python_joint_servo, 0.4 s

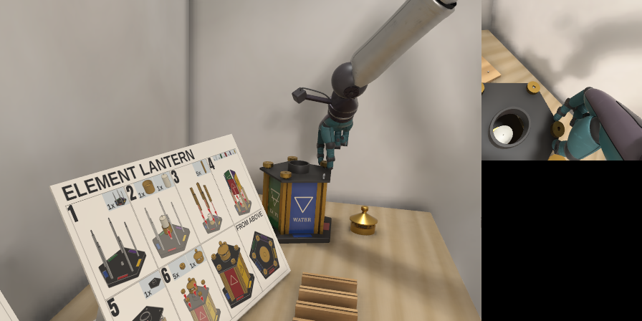R joints 10 25 -19 110 -45 29 89, 450 -283 967, 0 0 -100, 20 -98 0, 17, tips 8 21 125, 23 63 127, 7 45 71, -10 42 64, -21 41 57. Torso joints 684. Base. Camera 432 821 1255, 20 -94 -26, -98 -21 3
arm.servo_j([0.183, 0.437, -0.338, 1.927, -0.787, 0.508, 1.553])
arm.gripper.move(0.017)
arm.move_thumb(0.008, 0.021, 0.125)
arm.move_index(0.023, 0.063, 0.127)
arm.move_middle(0.007, 0.045, 0.071)
arm.move_ring(-0.010, 0.042, 0.064)
arm.move_little(-0.021, 0.041, 0.057)
torso.move(0.684)
base.move(0.000, 0.000, 0.000)

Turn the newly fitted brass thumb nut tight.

arm.gripper.move(0.000)
arm.move_thumb(0.006, 0.036, 0.124)
arm.move_index(0.026, 0.047, 0.124)
arm.move_middle(0.007, 0.045, 0.070)
